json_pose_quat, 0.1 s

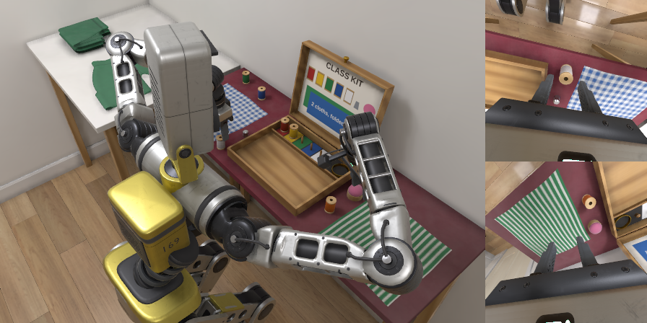R 364 -282 162, 19 -7 -98, 36 93 0, 40. L 308 209 65, 8 0 -100, 7 100 0, 48. Base. Camera -286 -614 934, 45 55 -70, 75 -66 -3
{"right": {"position": [0.364, -0.282, 0.162], "rotation": [0.099, 0.182, 0.978, -0.019], "gripper": 0.040}, "left": {"position": [0.308, 0.209, 0.065], "rotation": [0.040, 0.034, 0.999, 0.001], "gripper": 0.048}, "base": [0.000, 0.000, 0.000]}

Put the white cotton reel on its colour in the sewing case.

{"left": {"position": [0.307, 0.209, 0.045], "rotation": [0.041, 0.034, 0.999, 0.000]}}
